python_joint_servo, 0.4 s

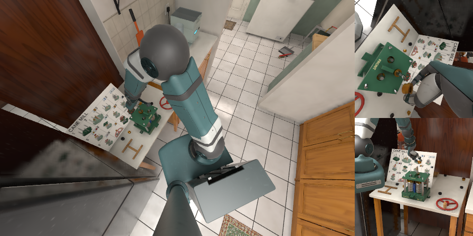R joints -33 25 122 4 -82, 491 243 277, 58 -34 -74, -11 87 -48, 16, tips 15 23 124, 15 63 125, 7 45 63. Torso joints 858. Base. Camera -4 151 929, 41 -15 -90, -35 -94 0
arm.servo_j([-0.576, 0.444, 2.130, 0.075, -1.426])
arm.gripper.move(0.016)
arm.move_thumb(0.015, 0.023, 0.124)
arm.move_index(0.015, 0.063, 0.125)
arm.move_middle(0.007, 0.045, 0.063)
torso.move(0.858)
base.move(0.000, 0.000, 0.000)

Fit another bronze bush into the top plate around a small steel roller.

arm.servo_j([-0.574, 0.446, 2.126, 0.077, -1.427])
arm.gripper.move(0.002)
arm.move_thumb(0.016, 0.037, 0.120)
arm.move_index(0.018, 0.048, 0.120)
base.move(-0.035, 0.000, -0.001)
